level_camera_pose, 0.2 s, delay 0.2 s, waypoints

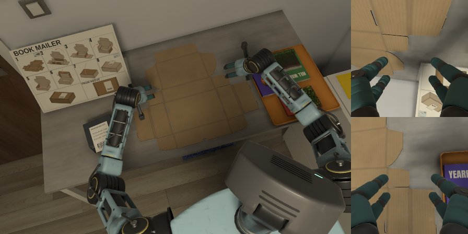R 169 993 688, -24 86 45, 96 14 25, 71, tips 19 -43 131, 19 44 132, -19 44 132, -19 -44 132. L -231 993 583, -1 86 51, -96 14 -25, 71, tips 19 43 131, 19 -44 132, -19 -44 132, -19 44 132. Base. Camera 1977, -8 90 44, 100 9 0
R542748422476586545596514525071t500500500i500500500m500500500r500500500 L442748396499586551404514475071t500500500i500500500m500500500r500500500 B500500500

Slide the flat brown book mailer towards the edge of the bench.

R542755426476586545596514525061t500504500i500495499m500495499r500505499 L441755399499585552404514475061t500496500i500505499m500505499r500495499
